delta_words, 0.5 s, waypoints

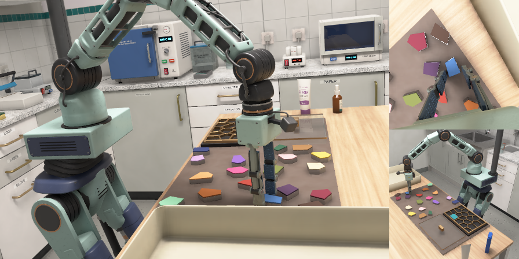R 111 402 849, 1 100 0, -59 0 -81, 47. Base. Camera 447, -3 27 96, 99 12 0

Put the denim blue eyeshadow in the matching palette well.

R up 6 tipaway 0 close 15
